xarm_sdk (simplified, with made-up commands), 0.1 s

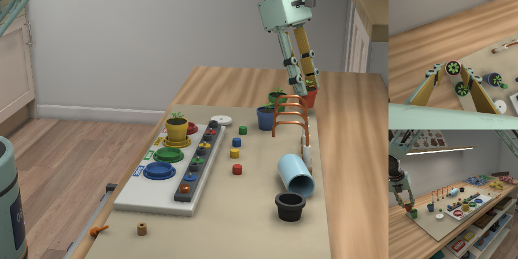R 890 134 952, 23 -29 -93, -78 -63 0, 51. Base. Camera 347 -1257 1412, 16 91 -37, 98 -17 -1
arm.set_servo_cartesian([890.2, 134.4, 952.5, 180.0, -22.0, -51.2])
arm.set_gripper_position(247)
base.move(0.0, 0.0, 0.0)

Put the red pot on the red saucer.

arm.set_servo_cartesian([876.7, 129.9, 993.0, 179.9, -22.0, -51.3])
arm.set_gripper_position(220)
base.move(0.0, -0.1, 0.0)
